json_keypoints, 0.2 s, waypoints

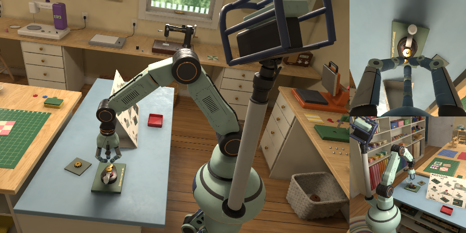R 477 142 136, -1 0 -100, 100 -6 -1, 12, tips 0 -16 143, 11 6 141, -11 6 141. Base. Camera 76 924 958, 15 -82 -55, -96 -25 12
{"arm": {"points": [477.3, 141.7, 255.9, 460.7, 143.1, 136.0, 492.4, 141.3, 135.8], "thumb": [0.0, -16.5, 143.0], "index": [11.0, 6.1, 141.4], "middle": [-11.0, 6.1, 141.4]}, "base": [0.0, 0.0, 0.000]}

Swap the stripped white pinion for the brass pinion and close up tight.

{"arm": {"points": [476.1, 141.4, 229.9, 447.8, 136.7, 110.1, 502.6, 146.6, 109.7], "thumb": [0.0, -26.1, 146.2], "index": [22.5, 12.7, 146.2], "middle": [-22.5, 12.7, 146.2]}, "base": [0.0, 0.2, 0.000]}
